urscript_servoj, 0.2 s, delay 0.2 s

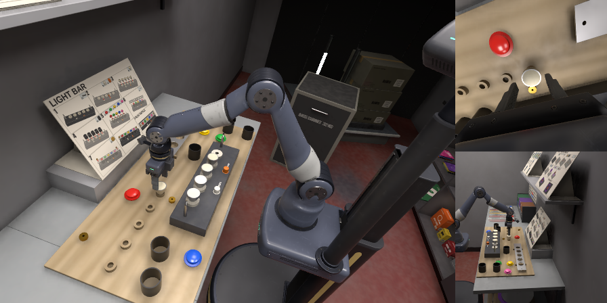R joints -10 46 75 0 60 10, 566 93 91, 0 0 -100, 0 -100 0, 59. Torso joints 538. Base. Camera 266 674 795, 11 -77 -63, -95 -28 17
servoj([-0.1801, 0.7952, 1.3023, 0.0005, 1.0476, 0.1789])
rq_move(119)
set_torso([0.538])
set_base([0.000, 0.000, 0.0000])

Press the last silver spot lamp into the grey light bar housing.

servoj([-0.1787, 0.8052, 1.3113, 0.0005, 1.0285, 0.1775])
